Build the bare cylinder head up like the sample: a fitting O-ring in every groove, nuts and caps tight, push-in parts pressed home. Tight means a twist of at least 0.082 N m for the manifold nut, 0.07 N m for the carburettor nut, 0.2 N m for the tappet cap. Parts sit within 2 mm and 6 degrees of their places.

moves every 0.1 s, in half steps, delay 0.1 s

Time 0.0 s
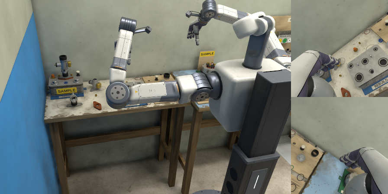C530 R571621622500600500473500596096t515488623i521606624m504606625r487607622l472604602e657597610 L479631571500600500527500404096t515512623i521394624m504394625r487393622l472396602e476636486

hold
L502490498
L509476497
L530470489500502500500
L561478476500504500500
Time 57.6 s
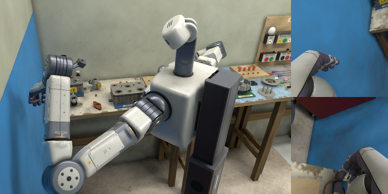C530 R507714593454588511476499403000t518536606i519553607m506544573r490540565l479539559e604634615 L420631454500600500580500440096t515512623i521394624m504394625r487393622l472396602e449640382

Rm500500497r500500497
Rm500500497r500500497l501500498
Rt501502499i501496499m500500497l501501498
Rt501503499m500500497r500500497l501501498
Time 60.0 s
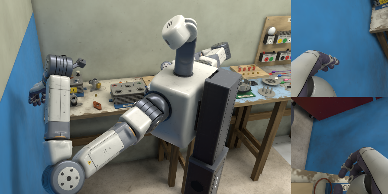C530 R510707592454588511476499403007t517532606i518561608m507546566r490540559l478540554e610634612 L420631455500600500580500440096t515512623i521394624m504394625r487393622l472396602e449640382

R500496500m500499505r500500503l500499504
R500490500501500496500m500499504r500500502
R498488500499498492500m500499503r500500502l500499502
R498492500499494484500r500500502
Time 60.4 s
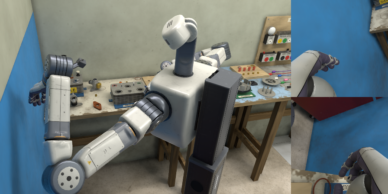C530 R510706592455589511476500403006t517532606i518562608m507544572r490540563l478539558e611634612 L420630455500600500580500440096t515512623i521394624m504394625r487393622l472396602e449640382

R496498501498492475500r500500502l501500501
R496502501497490469500m499500501r500500502
R496502499494488466500
R496502499494488464500m500500501e428484528 Le500498500
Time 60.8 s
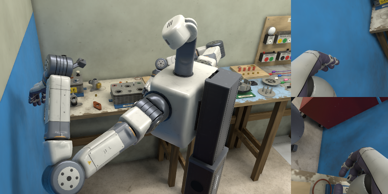C530 R510706592471595507482502402005t517532606i518562608m506544574r490540565l479539559e603633616 L420631455500600500580500440096t515512623i521394624m504394625r487393622l472396602e449640382

R496502499496488467500
R496500499495490469500
R498500500494492475500
R498502500495494481500
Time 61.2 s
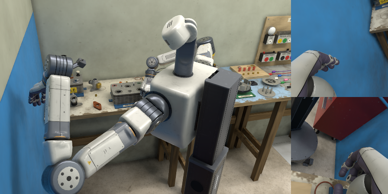C530 R510706592493600502490501401005t517532606i518562608m506544574r490540566l479539559e590630621 L420631454500600500580500440096t515512623i521394624m504394625r487393622l472396602e449640382

R498502500498496489500
hold
R500500500500500498500
hold
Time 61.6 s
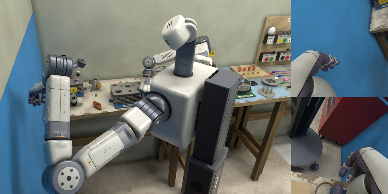C530 R510707592500600500492500400005t517532606i518562608m507544574r490540566l479539559e584630622 L420631455500600500580500440096t515512623i521394624m504394625r487393622l472396602e449640382

hold
R502502502498494502500
R506504503493488505500
R508506503491482507500
R510508504488478508500
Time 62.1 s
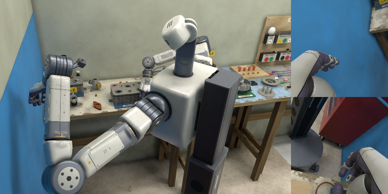C530 R511707592499600498496498400005t517532606i518562608m507544574r490540566l479539559e583630622 L420631454500600500580500440096t515512623i521394624m504394625r487393622l472396602e449640382

R510510504486472510500
R510512504484470511500
R508512503486472512500
R506514501488476510500
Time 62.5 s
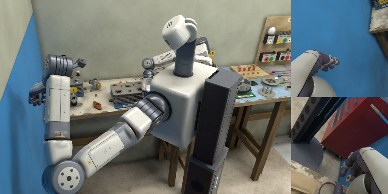C530 R512709592493599488515489402005t517532606i518562608m507544574r490540566l479539559e582632622 L420631455500600500580500440096t515512623i521394624m504394625r487393622l472396602e449640382

R502516498493484507500
R498518498495492503500
R499518496498496502500
R498516498
